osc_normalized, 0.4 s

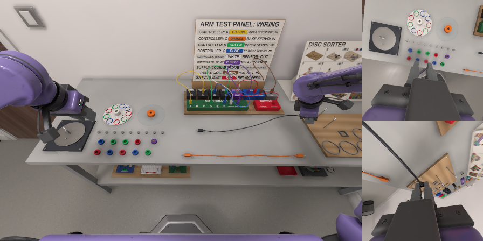R 510 -532 118, 1 -55 -83, 86 -42 29, 11. L 422 291 244, 37 0 -93, 0 -100 0, 21. Head 0 52. Camera 126 0 596, 62 0 -78, 0 -100 0

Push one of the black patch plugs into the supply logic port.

[0.064, 0.106, 0.094, 0.261, -0.255, -0.259, 1.00, 0.000, 0.000, 0.000, 0.000, 0.000, 0.000, 0.55, 0.000, 0.000]
